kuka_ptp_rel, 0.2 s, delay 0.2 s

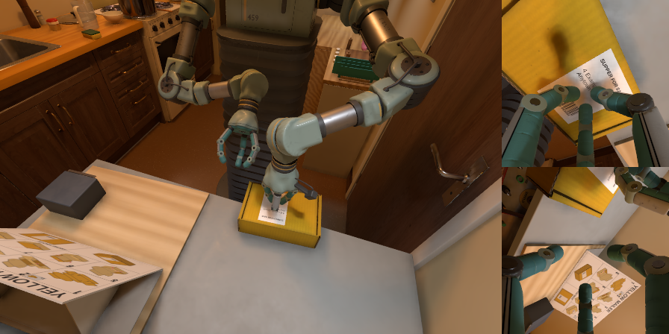R joints 39 11 -82 117 37 -128 121, 458 27 161, 77 4 -64, 64 7 77, 59, tips 0 -38 146, 32 19 147, -33 19 147. L joints 71 31 -97 88 -132 87 38, 513 169 97, 1 0 -100, 100 6 1, 15, tips 0 16 146, 13 -8 147, -14 -7 147. Torso joints 485. Base. Camera 919 205 649, -67 -19 -72, -31 95 3

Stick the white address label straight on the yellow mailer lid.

R: PTP_REL {A1 -0.02, A2 -0.02, A3 0.00, A4 0.02, A5 0.00, A6 -0.05, A7 0.01}
R: GRIP(59.1)
L: PTP_REL {A1 -0.10, A2 -0.09, A3 0.02, A4 -0.16, A5 -0.03, A6 -0.08, A7 -0.02}
L: GRIP(15.4)
